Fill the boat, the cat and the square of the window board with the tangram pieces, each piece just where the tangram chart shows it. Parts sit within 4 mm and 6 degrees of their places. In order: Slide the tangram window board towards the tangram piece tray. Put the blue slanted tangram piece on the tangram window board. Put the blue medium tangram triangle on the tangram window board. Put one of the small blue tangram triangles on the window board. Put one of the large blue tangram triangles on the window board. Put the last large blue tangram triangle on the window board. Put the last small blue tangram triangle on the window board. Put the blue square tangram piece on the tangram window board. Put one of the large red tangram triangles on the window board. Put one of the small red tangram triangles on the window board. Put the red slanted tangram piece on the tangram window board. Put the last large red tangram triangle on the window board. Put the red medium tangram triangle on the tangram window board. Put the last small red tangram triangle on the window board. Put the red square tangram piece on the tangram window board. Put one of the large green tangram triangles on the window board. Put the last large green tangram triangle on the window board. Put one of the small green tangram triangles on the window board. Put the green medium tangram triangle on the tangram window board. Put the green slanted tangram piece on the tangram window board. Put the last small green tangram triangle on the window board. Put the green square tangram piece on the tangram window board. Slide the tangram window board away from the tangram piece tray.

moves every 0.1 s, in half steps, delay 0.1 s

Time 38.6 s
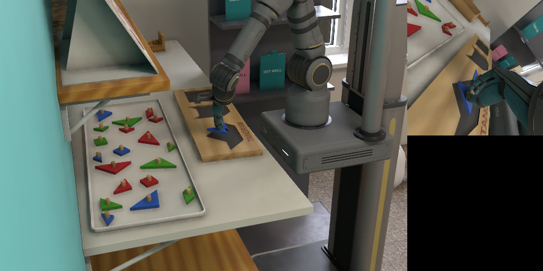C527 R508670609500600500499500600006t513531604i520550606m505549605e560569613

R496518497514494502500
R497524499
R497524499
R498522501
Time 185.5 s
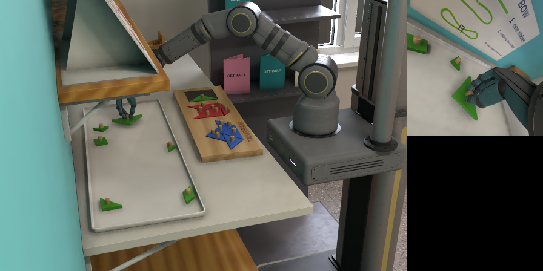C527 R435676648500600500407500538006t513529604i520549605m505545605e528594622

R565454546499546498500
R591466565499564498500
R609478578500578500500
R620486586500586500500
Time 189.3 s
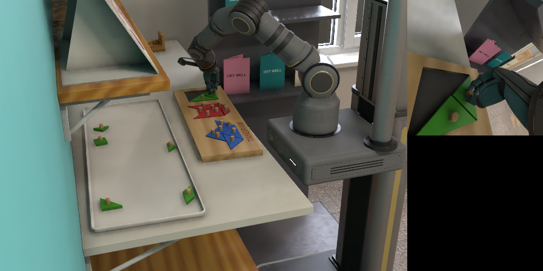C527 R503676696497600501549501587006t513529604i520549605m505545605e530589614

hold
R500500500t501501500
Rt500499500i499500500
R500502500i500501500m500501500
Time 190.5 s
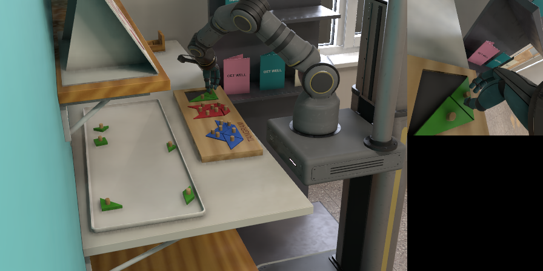C527 R503673695497600500548501588022t513522605i520557605m505556605e531588613

R414462442502450499500
R379472421502430499500
R358482404503416496500
R342490394503408496500
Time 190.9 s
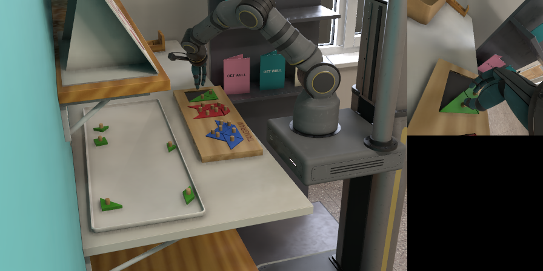C527 R487667685497600500518500598023t513521605i520557605m505557605e535584608

R338496390502404499500
R335498389502404499500
R335500389500404500500
R335500389502404499500
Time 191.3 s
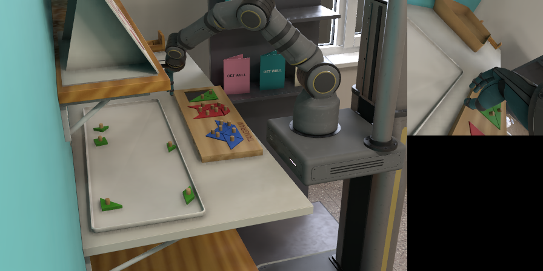C527 R463666668499600501468499595023t513521605i520557605m505557605e533585606

R335500389500402500500
R335502389500402500500
R338506390500404500500
R346516399500408500500
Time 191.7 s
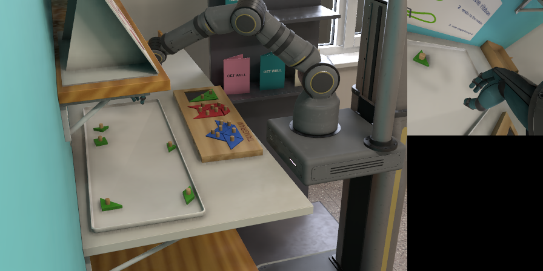C527 R438667651500600501426500567023t513521605i520557605m505557605e528592611

R360522408498418501500
R387528428498432501500
R414528446496450502500
R447524468496468502500
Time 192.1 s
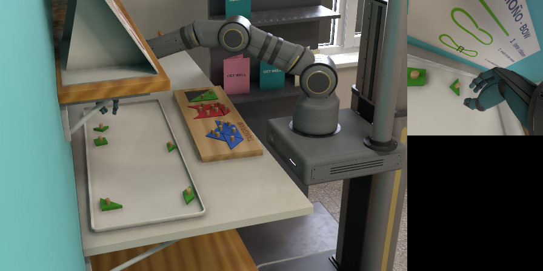C527 R418670638501600501406500533023t513521605i520557605m505557605e519607618

R469516482498480501500
R486510494
hold
hold
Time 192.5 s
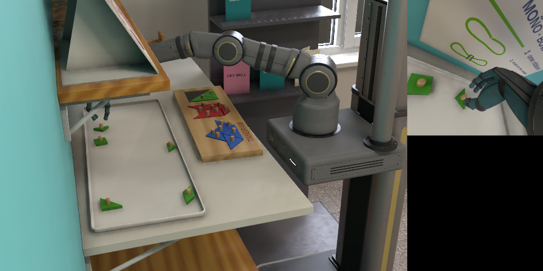C527 R415672635501600501403500525023t513521605i520557605m505557605e517614619

hold
hold
R501512502498502501500t500504500i500498500m500497500
R501526502t500506500i500495500m500495500
R501534502m500495500
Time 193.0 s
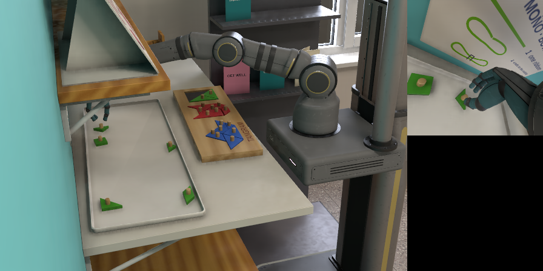C527 R414673635500600500403500525020t513523605i520556605m505556605e517615619

R501534502499500503500t500505500i500495500m500495500
R501524502t500505500i500495500m500495500
R501514502t500505500i500495500m500495500
R500506500500500500500t500505500i500495500m500495500
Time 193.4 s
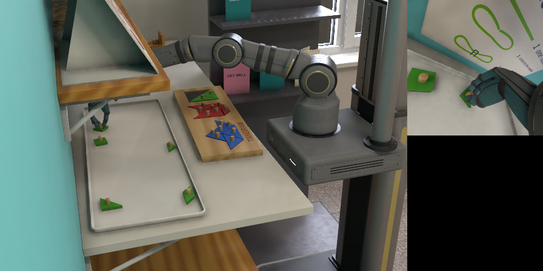C527 R414678636499600500403499525007t513530605i520550605m505549605e517616619

Rt500501500i499499500m500499500
Rt500502499
Rm500500499
Ri500499499
hold
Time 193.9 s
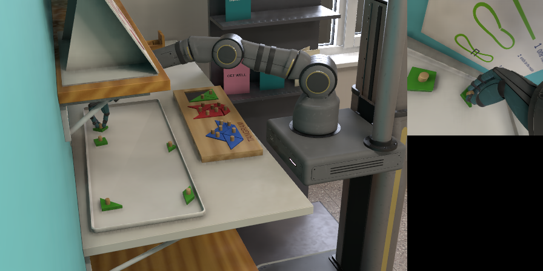C527 R415679636500600500403500525006t513530605i520549606m505548606e517616619

hold
hold
R500484500
R503470501
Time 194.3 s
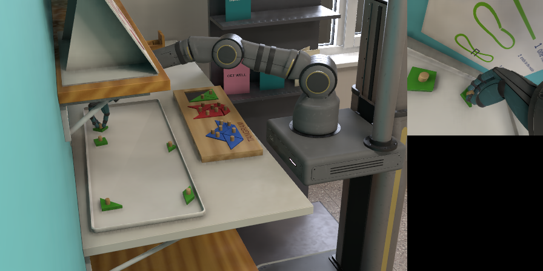C527 R415679636500600500403500525006t513530605i520549605m505548605e517616619

R511452508
R523444520
R550444543500502500500
R580452568500504500500
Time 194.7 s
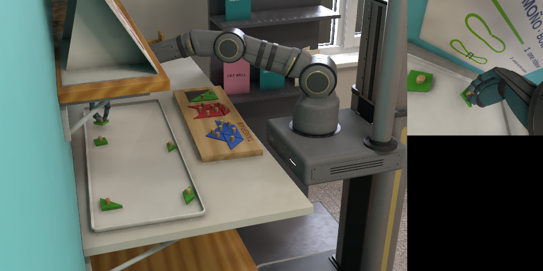C527 R416672637499600500403499525006t513530605i520549605m505548605e518612620

R612466594500506500500
R635478613500508500500
R649488623499508498500
R655494627499508498500
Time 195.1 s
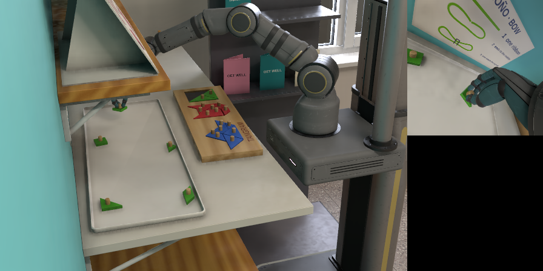C527 R432667651499600500404499528006t513530605i520549605m505548605e528596625

R656498629499508498500
R656500629499508498500
R655500627499508498500
R655500627499508498500
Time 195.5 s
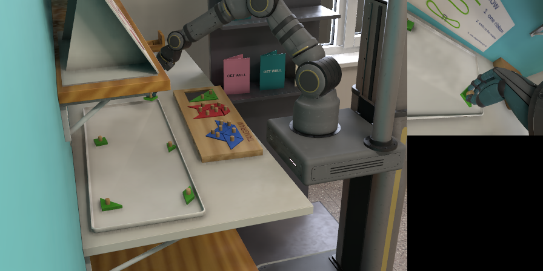C527 R456667671499600500405499533006t513530605i520549605m505548605e543585634

R655502627e607488559
R653504628500506500500e603498557
R643508622500506500500e595506554
R631512610500508500500e582512545
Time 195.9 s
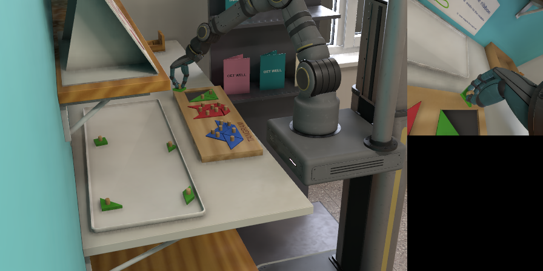C527 R479667690499600500407499536006t513530605i520549605m505548605e559582643

R605514589e564514536
R581514565e549514527
R551510542e531512518
R530508525501502497500e517508512
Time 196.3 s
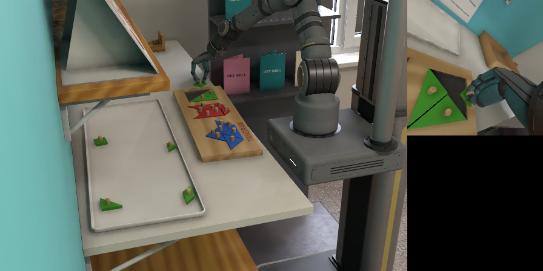C527 R496669705499600499408499538006t513530605i520549605m505548605e571584650

Re507504505
hold
hold
hold
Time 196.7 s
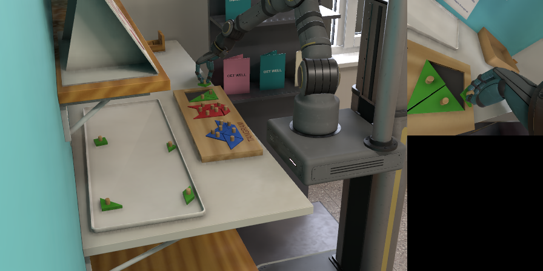C527 R498670706500600500408500539006t513530605i520549605m505548605e572585651

hold
hold
hold
R497498499
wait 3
R499504498
R499508498
R498516496
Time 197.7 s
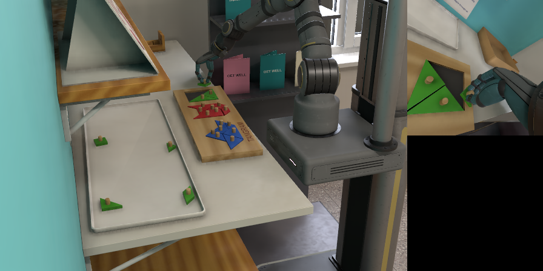C527 R498670706500600500408500539006t513530605i520549605m505548605e572585651

R499522498
R499524498
R499522498
R499518498
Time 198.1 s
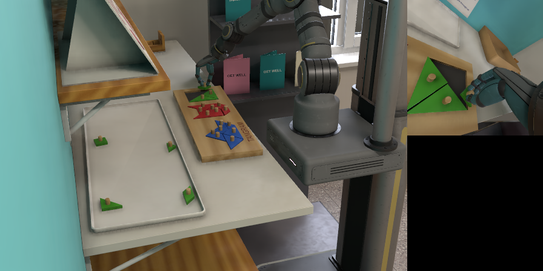C527 R498673706500600500408500539006t513530605i520549605m505548605e572586652

R499514498
R500510500
R501508502
R502506504
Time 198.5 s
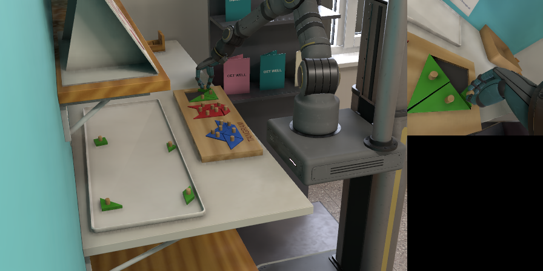C527 R498676706500600500408500539006t513530605i520549605m505548605e572587653

R502504504
hold
hold
hold
hold
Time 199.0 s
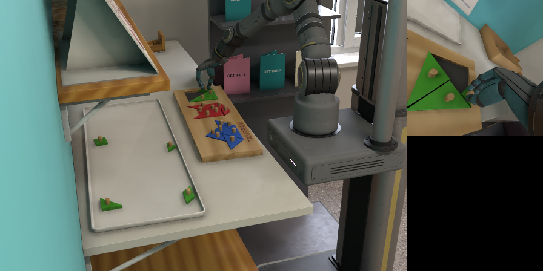C527 R499676707500600500408500539006t513530605i520549605m505548605e572588654

hold
R500500500t501501500i500499500
Rt501500500i500499500
Rt500499500i500501500m500501500
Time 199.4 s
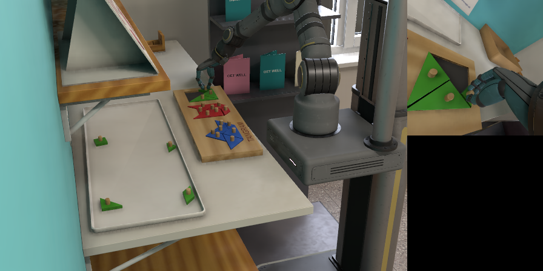C527 R499676707500600500408500539007t513530605i521549605m505548605e572588654

R499500498t500498500i500502500m500502500
Rt500497500i500503500m500503500
R499498498t500497500i500504500m500504500
R499486498t500493500i500506500m500507500
R498474496
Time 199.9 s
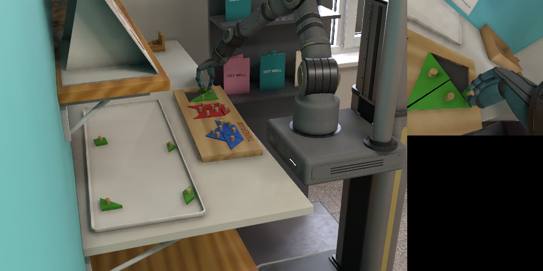C527 R499676707500600500408500539012t513527605i521552605m505551605e572588654

R495460489499498498500t500496500
R490454474
R477454440497494495500
R465462404496492491500
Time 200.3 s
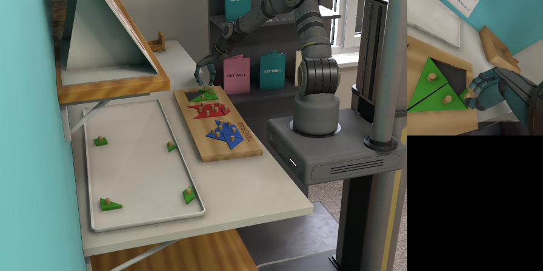C527 R498671705500600500408501539022t513522605i521557605m505557605e572584650

R452472368497488488500
R444482343496486487500
R439490328495484485500
R438496321495484485500
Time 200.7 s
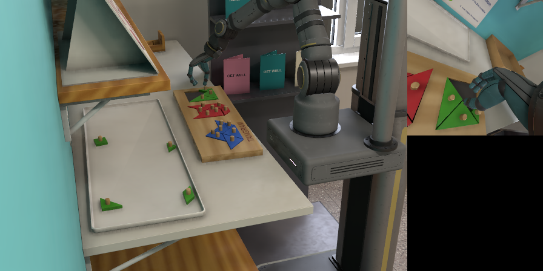C527 R492667689505600498406506534023t513522605i521557605m505557605e568578642

R437500319496484487500
R439500319497484488500
R439500319497484490500
R439498319497486490500
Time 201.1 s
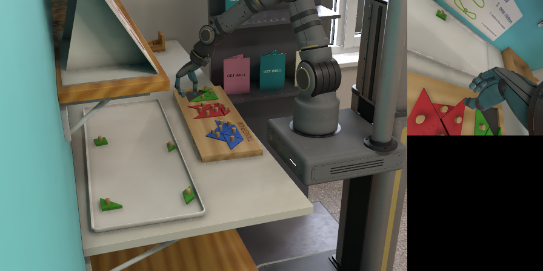C527 R483666661513599497404513526023t513522605i521557605m505557605e562574630

R439500319498486492500
R437498319497484495500
R437500319498484496500
R439500319499484498500
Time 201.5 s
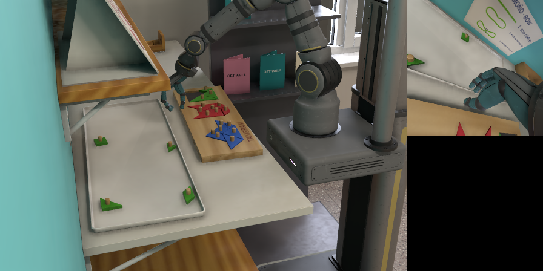C527 R474666634518598497403518518023t513522605i521557605m505557605e556573621

R439500319500484500500
R440500316499484503500
R441500318500484504500
R441500318499484507500e442532448
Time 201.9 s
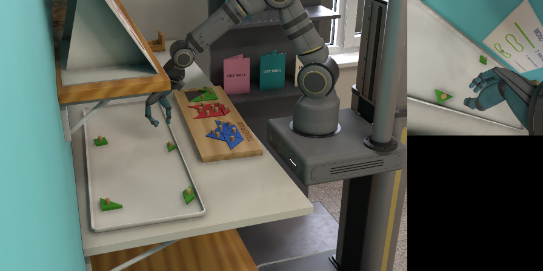C527 R464666603519598499402519509023t513522605i521557605m505557605e547576612

R441500318500484509500e440538445
R441500318498484510500
R441498318499486512500
R441500319500486513500
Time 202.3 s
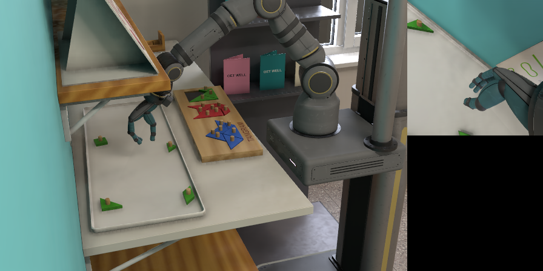C527 R454666575515599500401515500023t513522605i521557605m505557605e537582603

R441502319499484516500
R442508321499484516500
R445516331497484517500
R452524346499486516500
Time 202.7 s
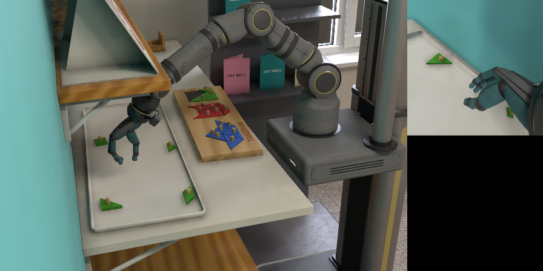C527 R445667547508600501401508492023t513522605i521557605m505557605e529593589

R460528377498490514500
R471530408499492512500
R480524441
R486516467498496505500
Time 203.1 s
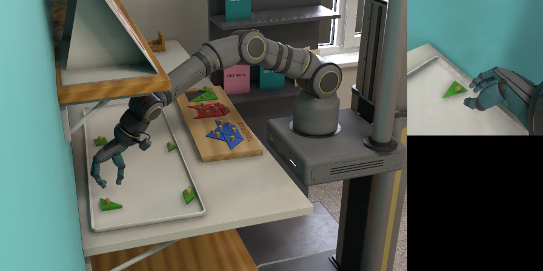C527 R439671528502600501401502487023t513522605i521557605m505557605e525607579

hold
R496502495
hold
hold
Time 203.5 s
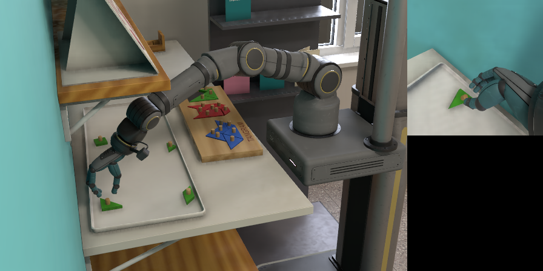C527 R438672525500600500401500486023t513522605i521557605m505557605e525609578

hold
hold
hold
R502498504
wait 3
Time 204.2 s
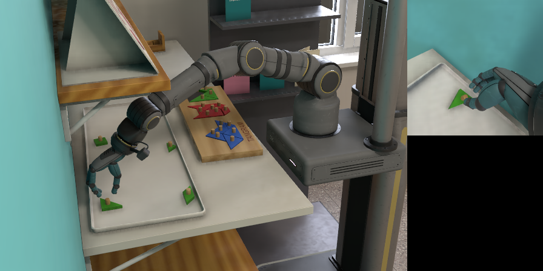C527 R438672525500600500401500486023t513522605i521557605m505557605e525609578

hold
R500512504t500507500i499495500m500495500
R499526507500502500500
R499536507t500507500i500495500m500495500
R500534504t500506500i500494500m500495500
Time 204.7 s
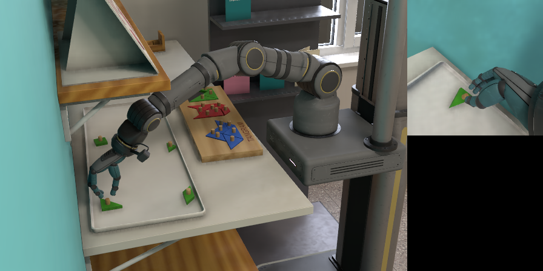C527 R438675526500600500401500486012t513528605i520553605m505552605e525609578

R501524502t500505500i500495500m500495500
R501514502t500506500i500494500m500495500
Rt500502499i500498499m500500499
R499504503t500503498m500500499
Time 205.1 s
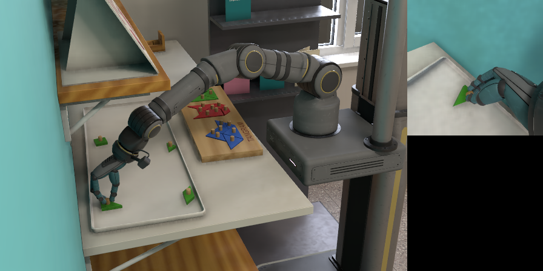C527 R438678526500600500401500486005t513530606i520548606m505549606e525610577

hold
Rt500503499
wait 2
R501486502
R501470502
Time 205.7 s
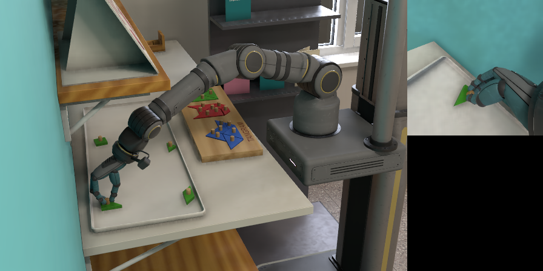C527 R438679526500600500401500486006t513531605i520549605m505550605e524610577

R503452512500502500500
R507444528499508498500
R516444565499516498500
R526452601500526500500
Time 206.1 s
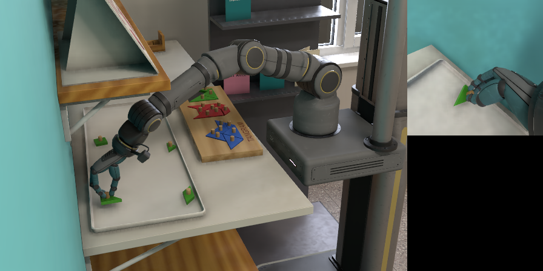C527 R438673527500600500401500487006t513531605i521549605m505550605e525607578

R537464640500536500500e546396558
R545478667500544500500
R550488685499548498500
R552494690499550498500
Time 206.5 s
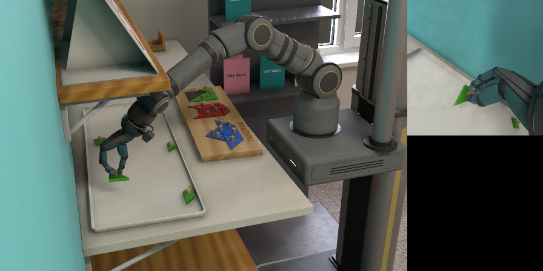C527 R443667544499600500400499503006t513531605i521549605m505550605e531592586

R553498692501552497500
R551500693502552499500
R552500695502552499500
R551500693502552499500
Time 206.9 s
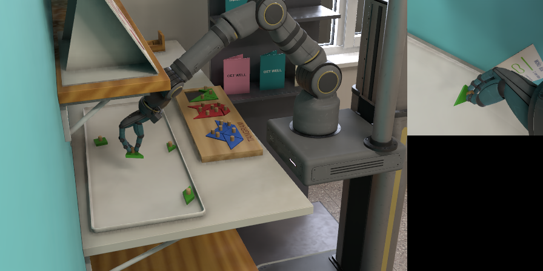C527 R451667577499600500405500532006t513531605i521549605m505550605e542580595

R551500693501552497500
R550500691501550497500
R551500693499550498500
R552500690500550500500
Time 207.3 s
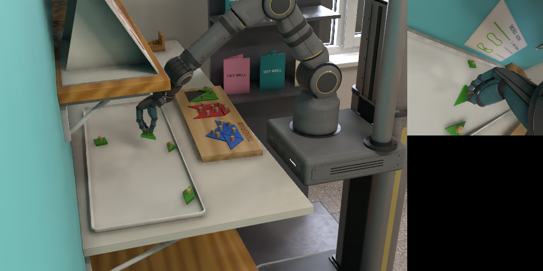C527 R459667606500600500417500556006t513531605i521549605m505550605e547575600

R552500690500552500500
R552500690502552499500
R552500690502550499500
R552498690502550499500e491506546
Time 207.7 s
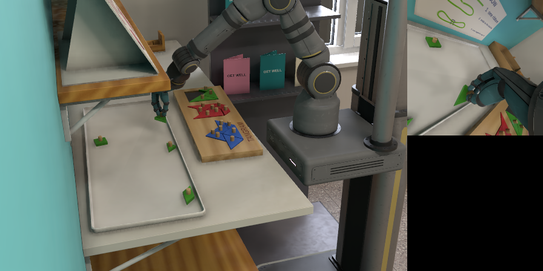C527 R466667631500600499433500574006t513531605i521549605m505550605e549574604

R552498690502550499500
R552500690502550499500
R550502689500550500500
R550504687500550500500
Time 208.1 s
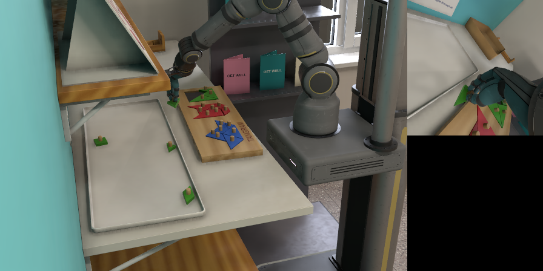C527 R474667661500600500455500589006t513531605i521549605m505550605e547576612

R548508677500548500500
R545510661502542499500
R535514632502534499500
R528514600502526499500
